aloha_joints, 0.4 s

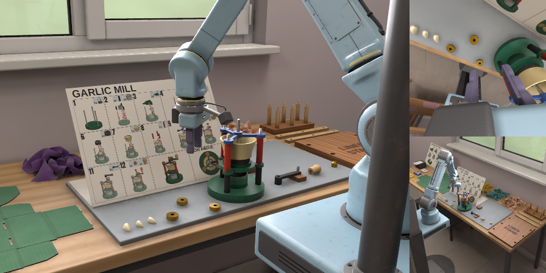R joints -10 33 19 117 -29 38 -7, 467 185 920, 0 0 -100, 62 -78 0, 40. Torso joints 532. Base. Camera -412 693 1252, 81 -50 -29, -52 -85 1
[-0.181, 0.576, 0.324, 2.039, -0.498, 0.672, -0.115, 0.55, 0.532, 0.000, 0.000, 0.000]

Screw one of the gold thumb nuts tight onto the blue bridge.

[-0.289, 0.768, 0.253, 2.028, -0.578, 0.469, -0.061, 0.55, 0.532, 0.000, 0.000, 0.000]
